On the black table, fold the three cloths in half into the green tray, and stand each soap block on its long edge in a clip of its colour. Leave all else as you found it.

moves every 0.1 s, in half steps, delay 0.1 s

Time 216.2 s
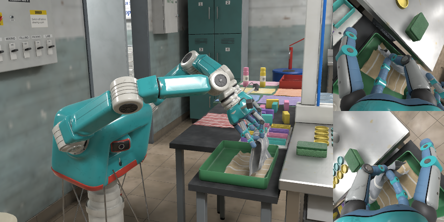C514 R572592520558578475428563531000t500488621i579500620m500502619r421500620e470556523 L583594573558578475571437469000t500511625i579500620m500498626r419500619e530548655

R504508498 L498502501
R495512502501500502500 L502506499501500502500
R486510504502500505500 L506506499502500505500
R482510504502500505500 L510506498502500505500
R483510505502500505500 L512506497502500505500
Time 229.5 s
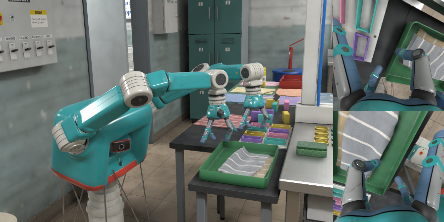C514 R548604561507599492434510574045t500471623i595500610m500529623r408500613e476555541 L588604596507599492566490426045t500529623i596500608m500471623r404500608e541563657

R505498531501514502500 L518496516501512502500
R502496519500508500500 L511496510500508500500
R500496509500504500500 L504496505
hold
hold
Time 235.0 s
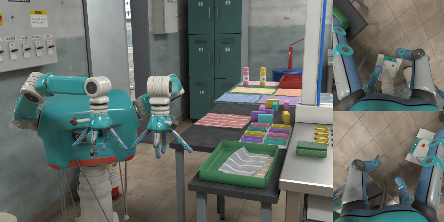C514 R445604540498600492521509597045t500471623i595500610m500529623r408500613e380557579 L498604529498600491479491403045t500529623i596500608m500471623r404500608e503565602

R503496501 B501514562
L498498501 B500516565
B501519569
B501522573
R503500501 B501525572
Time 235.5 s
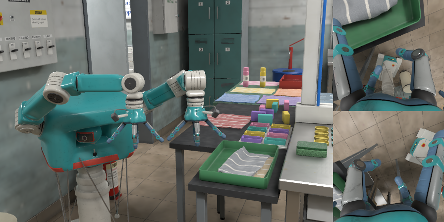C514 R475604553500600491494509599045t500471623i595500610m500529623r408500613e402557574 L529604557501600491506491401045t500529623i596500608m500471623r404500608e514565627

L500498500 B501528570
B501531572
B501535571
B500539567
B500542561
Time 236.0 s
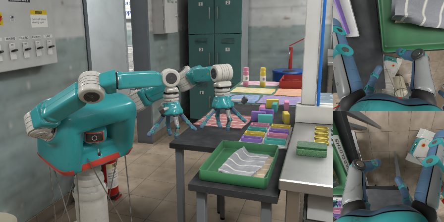C514 R508604579503600492462509592045t500471623i595500610m500529623r408500613e431557575 L558604600503600492538491408045t500529623i596500608m500471623r404500608e520566662

B500546560
B500549559
B500553557
B499556555
B499559553
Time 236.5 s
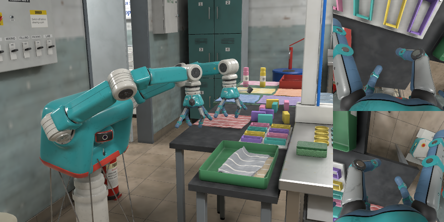C514 R530604610505600493436509576045t500471623i595500610m500529623r408500613e459557583 L571604645506600493564491424045t500529623i596500608m500471623r404500608e517565693

B499563549
B499566546
B500569542
B501571545
B502572557
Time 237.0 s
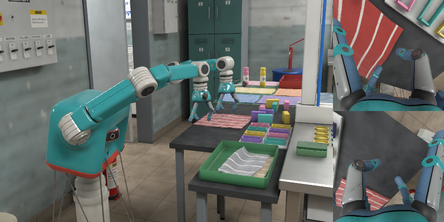C514 R539604634507600494422509562045t500471623i595500610m500529623r408500613e476557594 L572604677507600495578491438045t500529623i596500608m500471623r404500608e507565715

R496496506 L498496505 B504573568
B509577543
R505500491 B510579519
L498492490 B508580512
B507582506
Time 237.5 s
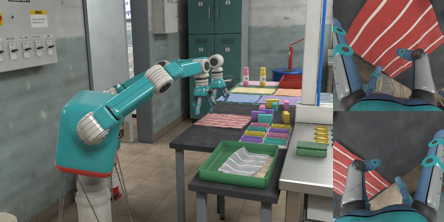C514 R543604663508600496410509542045t500471623i595500610m500529623r408500613e491557610 L566604713508600497590491458045t500529623i596500608m500471623r404500608e494566735

B506583500
B505584494
R497496499 L497496499 B504585488
hold
hold
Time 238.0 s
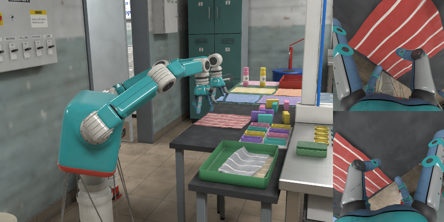C514 R544604663508600496410509542045t500471623i595500610m500529623r408500613e494557612 L567604713508600496590491458045t500529623i596500608m500471623r404500608e493565737

hold
R494496507
hold
hold
R500496491
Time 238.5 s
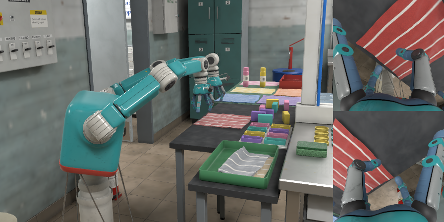C514 R544605672508600496407509536045t500471623i595500610m500529623r408500613e496557616 L563605723508600497593491465045t500529623i596500608m500471623r404500608e489566740

hold
hold
R496500511
R498498501 L498498501 B502500497
B511502473
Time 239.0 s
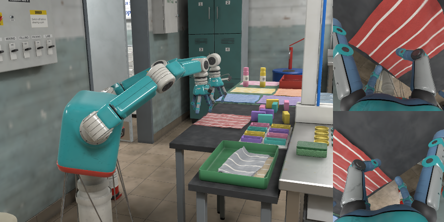C514 R542604670508600496408509537045t500471623i595500610m500529623r408500613e494557613 L563603721508600497592491463045t500529623i596500608m500471623r404500608e491566738

R507500486 L505502487 B524502479
R500492500 B542501503
B546500497
B540500499
B527500497
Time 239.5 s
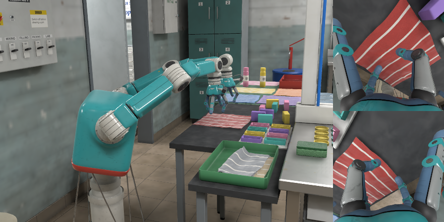C514 R561605669507600496408508538045t500471623i595500610m500529623r408500613e508557615 L581605719507600497592492462045t500529623i596500608m500471623r404500608e506566739

hold
hold
hold
hold
hold
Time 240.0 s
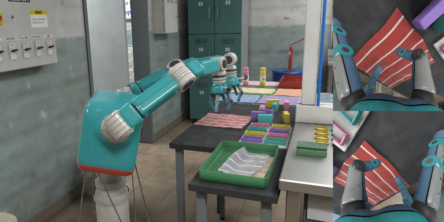C514 R564604669508600496408509539045t500471623i595500610m500529623r408500613e515557615 L585604719508600497592491461045t500529623i596500608m500471623r404500608e513565739

hold
hold
hold
hold
B500500500
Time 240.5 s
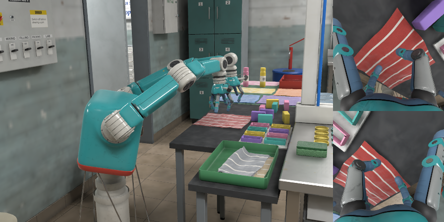C514 R564604669508600496408509539045t500471623i595500610m500529623r408500613e515557615 L586604718508600497592491461045t500529623i596500608m500471623r404500608e513565739

Re508510494
Re514516492
Re516520491
R498496501e515520494
R497502503e511518495 L497502503
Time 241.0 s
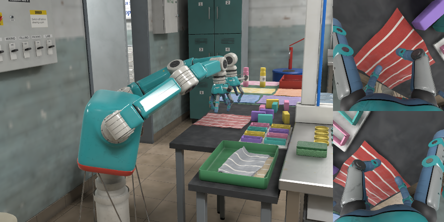C514 R564604669508600496409509539045t500471623i595500610m500529623r408500613e517560613 L586604718508600497592491461045t500529623i596500608m500471623r404500608e513566739

R497510508503500501500 L499510507501500502500
R496524515503500503500 L498524516502500504500
R496538521505500502500 L500538524502500504500
R496546526506500504500 L499546529502500505500
R496544526506498504500 L500546526502500505500
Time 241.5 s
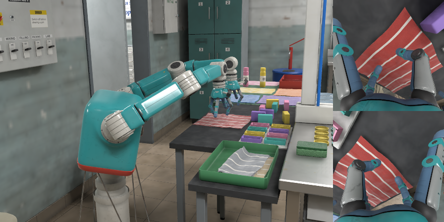C514 R564611672506600499408506540045t500471623i595500610m500529623r408500613e519564613 L586611723505600498592494461045t500529623i596500608m500471623r404500608e513568741

R496538521504500505500 L502538519502500504500
R496530515502500504500 L498530516502500504500
R499524512 L499524512
R500522509501500502500 L499522507501500502500
R499518507502500504500 L499518507501500502500
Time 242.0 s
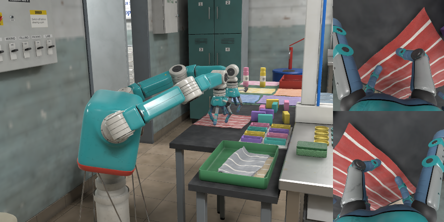C514 R564621677503600502408502540045t500471623i595500610m500529623r408500613e521570617 L586621727502600499592498461045t500529623i596500608m500471623r404500608e515573744

R498514505 L499514507501500502500
R499510503 L499508503501500502500
R499504503498500501500e503518507 L498504501
R498500501 L498500501
hold
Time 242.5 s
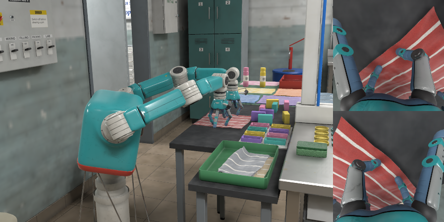C514 R564624678501600501408500540045t500471623i595500610m500529623r408500613e522574618 L586624728500600500592500461045t500529623i596500608m500471623r404500608e515575744

L498496501
hold
hold
R498498501 L497498499
R498498501 L497498499
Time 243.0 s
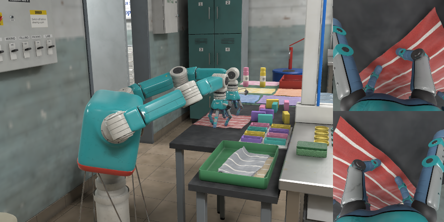C514 R564624678501600501408500540045t500471623i595500610m500529623r408500613e522575618 L586624728500600500592500461045t500529623i596500608m500471623r404500608e515575744

R498500501 L498500501
R499502498 L498502501
R497502499
hold
R498498501 L497498499
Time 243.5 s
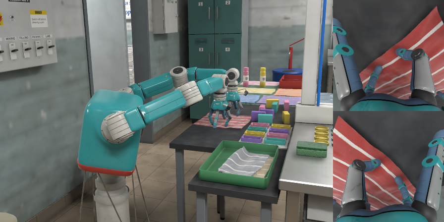C514 R564625678501600501408500540045t500471623i595500610m500529623r408500613e522575618 L586625728500600500592500461045t500529623i596500608m500471623r404500608e515576745

hold
hold
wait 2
R498498501 L500498500
hold
hold
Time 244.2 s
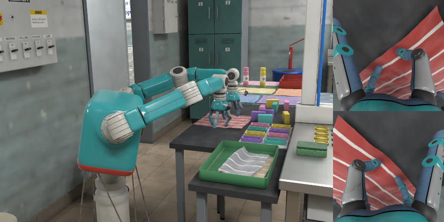C514 R564625678501600501408500540045t500471623i595500610m500529623r408500613e522575618 L586626728500600500592500461045t500529623i596500608m500471623r404500608e515576745

R499498498
hold
hold
L498498501
R498498501
hold
L497498499
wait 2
R497498499 L498498501
R497500499 L498500501
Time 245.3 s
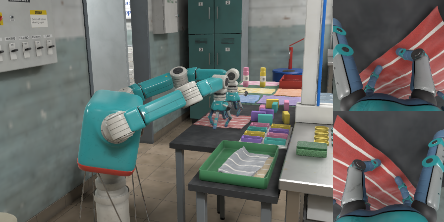C514 R564626678501600501408500540045t500471623i595500610m500529623r408500613e522576618 L586626728500600500592500461045t500529623i596500608m500471623r404500608e515576745

Lt500501500
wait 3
R498498501t500504500m500496500r495500496 Lt500496500m500503500
Rt500505500 Lm500504500
Rm500495500 Lt500495500
Rt500505500m500495500 Lt500495500m500505500
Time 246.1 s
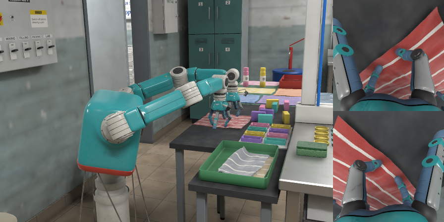C514 R564626678501600501408500540041t500473623i595500610m500528623r405500610e522576618 L586626728500600500592500461042t500528623i596500608m500473623r404500608e515576745

Rt500505500m500495500 Lt500494500m500505500
Rt500505500i501500499m500494500 Lt500494500m500505500
Rt500505500 L498500501t500499499m500505500
Rt500505500m500493499 Lm500505500
Rt500505500m500498499 Lm500505500
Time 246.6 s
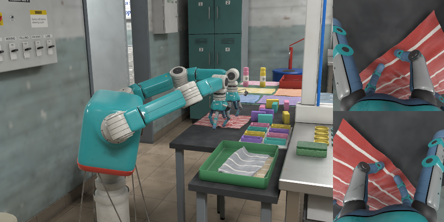C514 R563626679500600502408500540032t500480623i594500610m500526624r404500609e522576618 L586626728501600500592499461033t500525624i596500608m500479623r404500608e515576745

Rt500505500 Lm500505500
Rt500505500 Lm500506500
Rt500506500 Lm500506499
Rt500506500 Lt500498500m500505498
Rt500507499i502500498 Lt500495499i498500502m500509496r503500503
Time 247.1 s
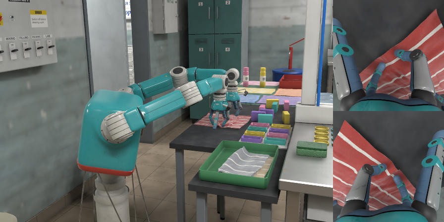C514 R564626678501600501408500540025t500486624i594500610m500525623r404500609e522576618 L586626729500600500592500461030t500525623i596500608m500482624r404500608e515576745

Rt500504497m500495498 Li495500504r505500504
Rt500506496i499500501m500491497r503500502 Lt500496499i494500505r505500504
Ri497500502r504500504 Lt500496499m500503499r505500504
Rt500503499i497500503r505500504 Li495500504r505500504
Ri497500502r503500502 Lr505500504
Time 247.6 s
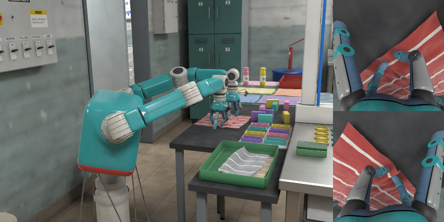C514 R564626678501600501408500540010t500493621i592500612m500517621r408500612e522576618 L586626728500600500592500461018t500521622i591500613m500490620r409500613e516576745

Ri495500503m500499500r502500502 Lm500502500r506500504
Rm500499500r504500503 Lt500498500i499500501r504500502
Rt500501500i495500503r505500503
Ri496500503m500499500r503500502 Li501500499r502500501
Rt500502500m500498500r502500501 L497496499t500498500m500501500
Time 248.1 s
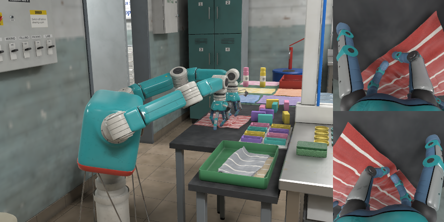C514 R564626678501600501408500540007t500494621i586500616m500515621r414500616e522576618 L586626728500600500592500461013t500519622i588500615m500492620r416500617e515576745

Rt500502499i496500502m500497499r503500502 L497492499t500499500i503500498m500498501r498500499
Ri497500502r504500502 L498488501t500502501i507500495m500491502r492500495
Rt500502499i497500501m500497499r504500502 Lt500512501m500479503r490500493
Ri498500501r503500502 Li504500497m500480502r490500493
Ri498500501m500499500r503500502 Li505500496
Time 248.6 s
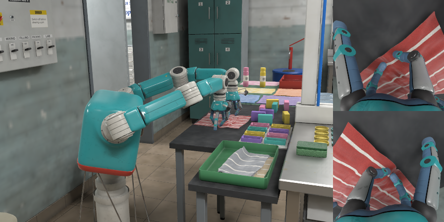C514 R564626678501600501408500540002t500497620i581500619m500512620r418500619e522576618 L586625729500600500592500461030t500524623i592500612m500481623r409500613e515576745

Rm500499500
Ri499500501r502500501 Lr499500499
hold
Rt500501500 Lr498500498
hold
hold
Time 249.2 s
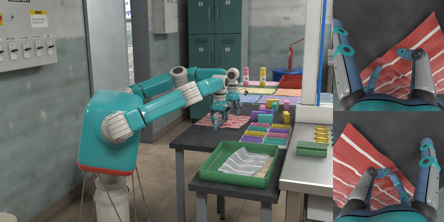C514 R564626678501600501408500540001t500497620i580500620m500512620r421500620e522576618 L586625729500600500592500461046t500529623i595500610m500470623r405500610e515576745

R499496498m500498500
R499492498502500499500t500501500
R497488499
R498486501502500499500m500498499 L497496499
R498486501504500498500t500502499m500497499
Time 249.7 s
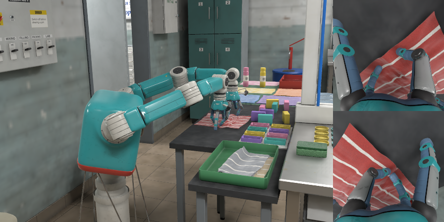C514 R564625678501600502408500540001t500498621i579500620m500512621r421500620e522575617 L586625728500600500592500461046t500529623i595500610m500470623r405500610e515576745

R499484498
R499482498503500497500
R499482498503500497500
R499482498503500497500 L497498499
R500482500503500497500
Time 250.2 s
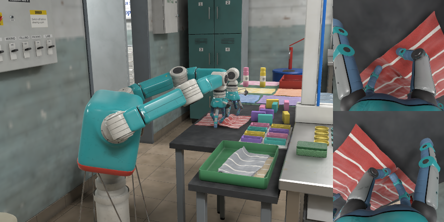C514 R564622678503600505408501540000t500498621i579500620m500511621r421500620e522573615 L586625728500600500592500461046t500529623i595500610m500470623r405500610e515575745

R500484500 L497500499
R499488498502500499500
R497492499502500499500 L498500501
R498494501 L498502501
hold
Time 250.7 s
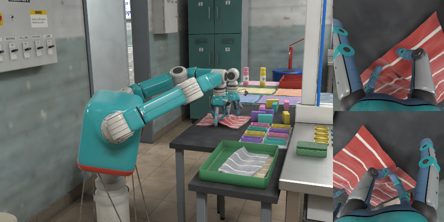C514 R564619678505600507408502540000t500498621i579500620m500511621r421500620e522571614 L586626728500600500592500461046t500529623i595500610m500470623r405500610e515576745

hold
hold
hold
Lt500496500m500504500
R497496499 Lt500495500m500505500
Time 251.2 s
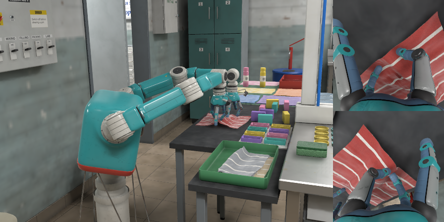C514 R564618678505600507408502540000t500498621i579500620m500511621r421500620e522571614 L586626728500600500592500461046t500530623i595500610m500470623r405500610e515576745

hold
Lt500495500m500505500
Lt500495500m500505500
Lt500495500m500505500
Lt500495500m500506500
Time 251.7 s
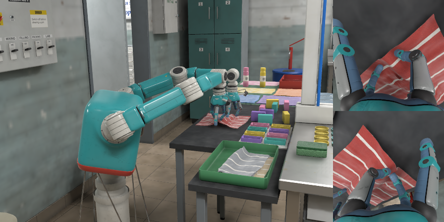C514 R564618678505600507408502540000t500498621i579500620m500511621r421500620e522571614 L586626728500600500592500461036t500524623i595500610m500474624r405500610e515576745

Lt500495500m500506500
L499500498t500494500m500507499
Lt500494500m500502499
Lt500494500
Lt500494500
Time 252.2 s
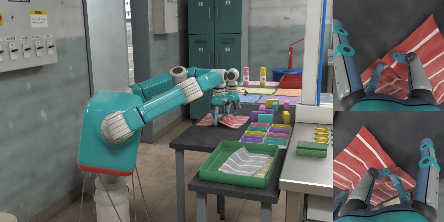C514 R564618678505600507408502540000t500498621i579500620m500511621r421500620e522571614 L585626728500600500592500461026t500516623i595500610m500477624r405500610e515576745

Lt500494499
Lt500494499
Lt500497498m500505498r499500499
Lt500495497i499500501m500509497r501500501
Li497500503r503500502
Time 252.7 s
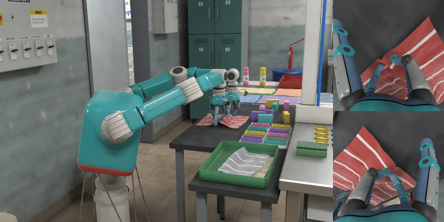C514 R564618678505600507408502540000t500498621i579500620m500511621r421500620e522571614 L586626728500600500592500461019t500509623i595500610m500477623r405500610e515576745

Li496500504r504500503
Li495500504r504500503
Lr505500504
Lr505500504
Lt500499500m500502500
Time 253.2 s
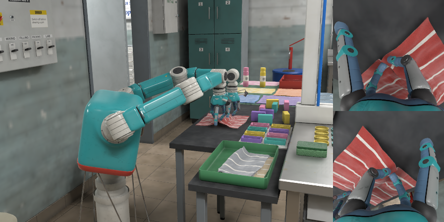C514 R564618678505600507408502540000t500498621i579500620m500511621r421500620e522571614 L586626728500600500592500461007t500506621i589500615m500485621r410500614e515576745

Li500500499m500502499r502500501
Lt500498500m500502499
Li500500499m500502499r501500500
Li501500499r503500502
Lt500499500m500502500r505500503
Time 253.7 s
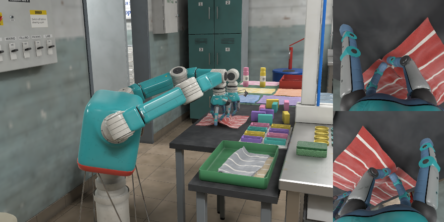C514 R564618678505600507408502540000t500498621i579500620m500511621r421500620e522571614 L586626728500600500592500461003t500504621i584500618m500487620r414500617e515576745

Lr505500503
Lt500499500r503500502
Lt500498500m500502500r502500501
Lt500498499
L498496501
L498494501t500498499m500503499r501500500
Lr502500501
R498496501 L499492498
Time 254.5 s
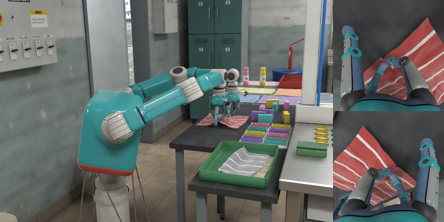C514 R564618678505600507408502540000t500498621i579500620m500511621r421500620e522571614 L586626728500600500592500461001t500503621i583500619m500488621r420500620e515576745

R498496501503500501500 L499492498
L497490499
R500496500500500500500 L498490501499500498500
L498492501
R498494501 L498492501
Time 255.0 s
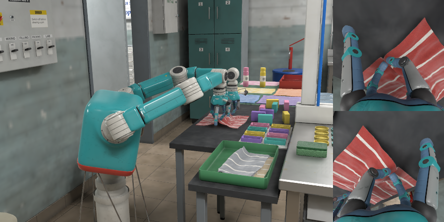C514 R564618678504600508408501540000t500498621i579500620m500511621r421500620e522571614 L586624728501600500592499461001t500503621i583500619m500488621r421500621e515575745

R497494499 L499488498
R497492499501500497500 L499480498499500498500
R497492499 L497478499
R499490498 L498476501499500498500
R500490500501500497500 L498478501
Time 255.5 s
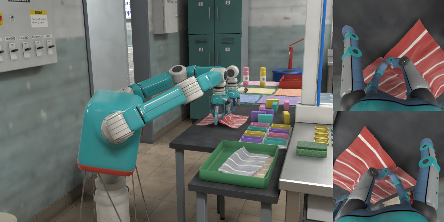C514 R564617678506600508408502540000t500498621i579500620m500511621r421500620e522570613 L586621728502600499592498461001t500503621i583500619m500489621r421500621e515574745

R498492501 L497478499499500498500
R497492499 L497480499
R497494499499500498500 L498484501
L499490498
R498496501
